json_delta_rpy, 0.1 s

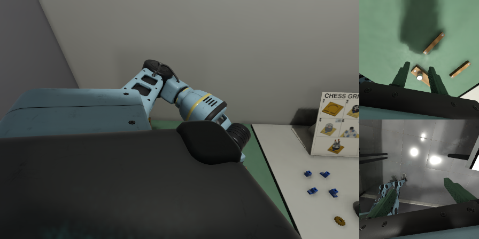R 351 -508 434, 0 0 -100, 0 -100 0, 110. L 331 317 84, 0 2 -100, 100 10 0, 42. Base. Head 70 40. Camera 79 80 623, 26 72 -64, 94 -34 0

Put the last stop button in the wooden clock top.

{"left": {"position": {"x": 4.7, "y": -12.7, "z": -5.2}}}
